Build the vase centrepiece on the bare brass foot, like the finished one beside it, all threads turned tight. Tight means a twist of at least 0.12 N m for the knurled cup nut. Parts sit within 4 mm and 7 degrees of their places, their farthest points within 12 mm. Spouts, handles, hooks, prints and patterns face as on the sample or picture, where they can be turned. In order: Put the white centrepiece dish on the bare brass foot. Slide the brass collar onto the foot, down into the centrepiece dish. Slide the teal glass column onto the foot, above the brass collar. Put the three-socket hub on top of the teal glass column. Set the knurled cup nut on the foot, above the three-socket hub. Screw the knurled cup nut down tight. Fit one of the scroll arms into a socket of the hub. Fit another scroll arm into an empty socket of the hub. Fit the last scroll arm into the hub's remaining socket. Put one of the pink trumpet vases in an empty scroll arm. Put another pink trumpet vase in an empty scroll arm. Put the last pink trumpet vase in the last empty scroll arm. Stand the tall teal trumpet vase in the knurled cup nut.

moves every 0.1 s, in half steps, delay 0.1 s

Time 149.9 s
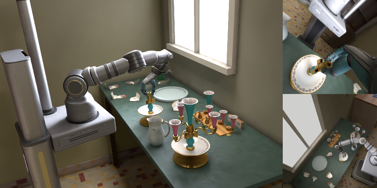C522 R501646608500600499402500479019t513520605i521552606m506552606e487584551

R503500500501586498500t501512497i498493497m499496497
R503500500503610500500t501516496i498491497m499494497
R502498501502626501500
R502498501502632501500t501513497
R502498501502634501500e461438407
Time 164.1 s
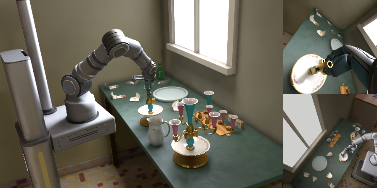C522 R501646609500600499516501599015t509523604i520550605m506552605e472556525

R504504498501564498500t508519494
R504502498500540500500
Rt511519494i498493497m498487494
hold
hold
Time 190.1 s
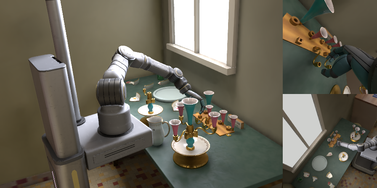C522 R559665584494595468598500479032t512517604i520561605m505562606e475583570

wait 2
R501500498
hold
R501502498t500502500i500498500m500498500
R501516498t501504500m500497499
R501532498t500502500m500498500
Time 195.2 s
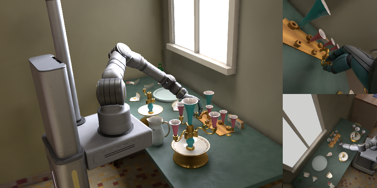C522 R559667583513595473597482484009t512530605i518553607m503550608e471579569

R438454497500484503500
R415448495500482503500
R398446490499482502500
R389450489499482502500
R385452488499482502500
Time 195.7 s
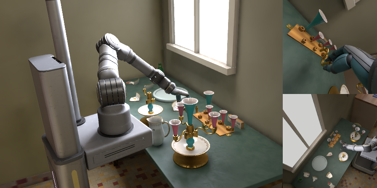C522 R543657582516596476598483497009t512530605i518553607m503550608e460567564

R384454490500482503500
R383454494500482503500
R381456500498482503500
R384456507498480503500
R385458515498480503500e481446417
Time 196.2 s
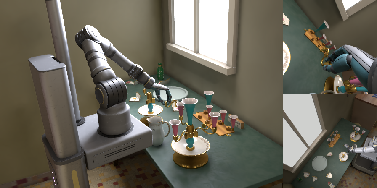C522 R517647581517596478598485511009t512530605i518553607m503550608e442554549

R386458524499478502500e503448425
R391462534499478502500e510458438
R398468545500476503500e516470457
R414480546499476504500e512484477
R438496541499478504500
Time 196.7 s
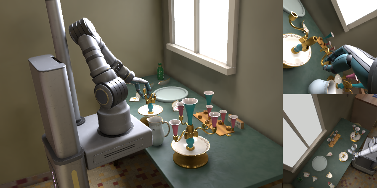C522 R493639588520596481595486527009t512530605i518553607m503550608e440544534

R463506527499482502500
R484508515
hold
hold
hold
hold
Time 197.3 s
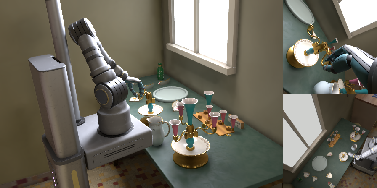C522 R486640593521596482592487537009t513530605i518553607m503550608e440544533

hold
R501506498502498501500
R502512497e502502504
R502516497e500504507
R502514497501498498500e497504508
R503510500
R502510501
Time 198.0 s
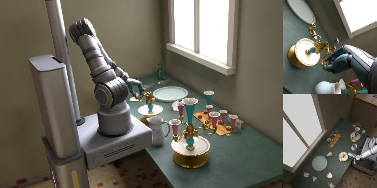C522 R486642593520596483592487537009t513530605i518553607m503550608e440545534

hold
hold
hold
R502498497
hold
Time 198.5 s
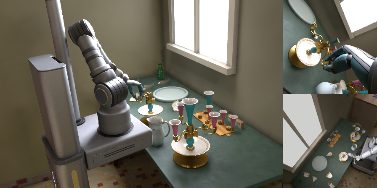C522 R486644593521596483591486538009t513530605i518553607m503550608e439546535

hold
hold
R503500500
R503504500499500502500
R502510501496500502500
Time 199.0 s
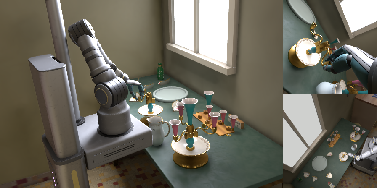C522 R487644593521596483591486538009t513530605i518553607m503550608e439545535

R503514502495500504500
R503516502
R503510500496500502500
hold
hold
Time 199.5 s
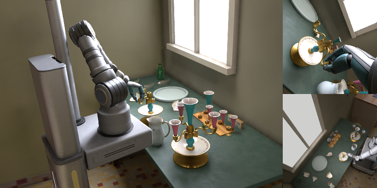C522 R487647593520596480592489538009t513530605i518553607m503550608e439547538

hold
R503500500t499501500i500496499m500496499
Ri500499500m500499500
Rt500499500i500501500m500501500
Ri500502500m500502500
Rt500499500i499502500m500502500
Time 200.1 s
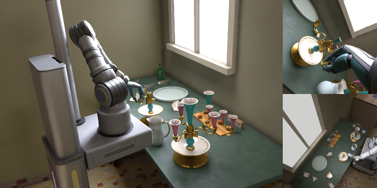C522 R487647593520596480592489538011t512528605i518553607m503551608e439547538

Rt500498500i499503500m500503500
Rt500495499i500505499m500506499
Rt500490499i501508499m501510498
Ri502506499
Rm502505498
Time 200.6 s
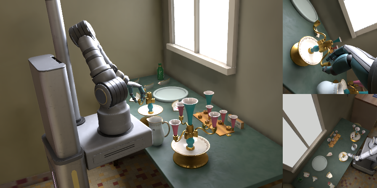C522 R487647593520596480592489538019t512525605i517557606m503556607e439547538

Ri502501499m501501499
hold
Ri501499500
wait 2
R503480500
R507464498500502500500
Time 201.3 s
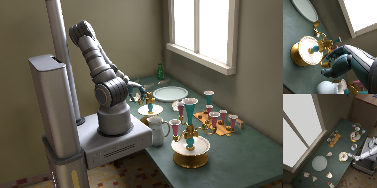C522 R487647593520596480592489538032t512517604i520561605m505562605e439547538

R524458490499508502500
R547464483496516502500
R580484474496520502500
R605504468496524502500
R620520461496524502500
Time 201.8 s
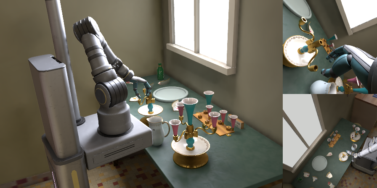C522 R496640590517596477595491530032t512517604i520561605m505562605e444544536

R624528459495522504500
R625532457496520505500
R625536457498520503500
R625538457498520503500
R622540458498520503500
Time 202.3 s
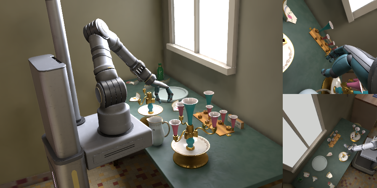C522 R519646582510595472599494516032t512517604i520561605m505562605e452548546

R621544459498520503500
R621546459498518503500
R620548461498518503500
R618550460498520503500
R611554460498522503500
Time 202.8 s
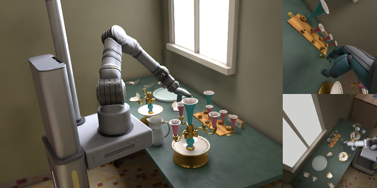C522 R545656574503595468600497501032t512517604i520561605m505562605e468557558

R600556464498522503500
R577552472498518503500
R553544482499514502500
R527528490499510502500
hold
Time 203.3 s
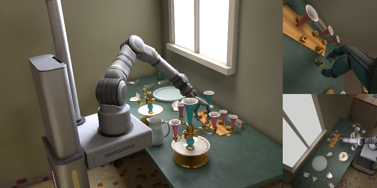C522 R565668567495594466599500485032t512517604i520561605m505562605e486570562

hold
hold
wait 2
R501514498503498500500t501502500i500498500m500499500
R502530501t501507499i500496499m500496499
R500540500t501502500i500498500m500499500
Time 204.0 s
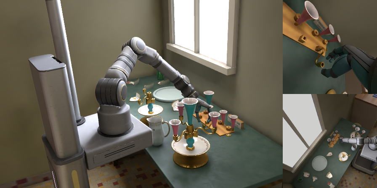C522 R566669567495594466599500484031t512517604i520561605m505562605e488572562

R500538500t501507499i500496499m500496499
R501524498t500498500i500501500m501500500
hold
Rt499496501
hold
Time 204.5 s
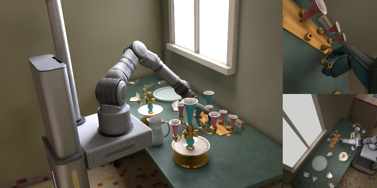C522 R566676567495594467599500484027t513520604i520559605m506559605e489577564

hold
Rt500506501i498497501m498496501
hold
Rt500507500i499497500m498496501
Rt501508499i500496500m499496500
Ri500496500m499496500
Rm500496500
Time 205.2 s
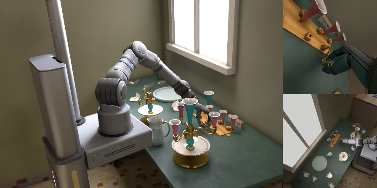C522 R566676567495594467599500484017t513526605i518555606m504555606e489577564

Rt501507499i499496500m500496500
Rt501510498i499496500m500496500
Rt501511498
Rt500512497i500495499m500496500
Rt500511497i500494499m500495500
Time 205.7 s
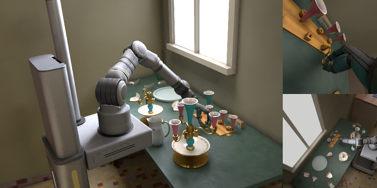C522 R566676567495594467599500484010t514530605i518552606m503552607e489577564

Rt499508498m500495499
Rt498505498i500496499
hold
R500500497503500492500
R497498498506500482500
R495494496509500474500
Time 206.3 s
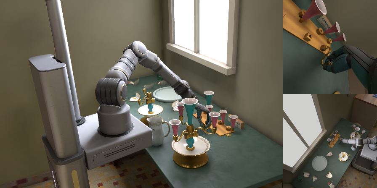C522 R566676567496594467599499484008t513530605i518549606m502552608e488577564

R495490496511502471500
R497482498509502477500
R498476499
R500472500502500494500
R501472498t499501499
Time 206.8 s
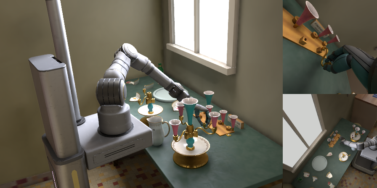C522 R566673567512596473597483483008t512530605i518549606m502553608e477580569

R501470498i500497499
R501472498t499502499i500497499
R500480500t499505498i500497499
R500490500t500508498
Rt501510498
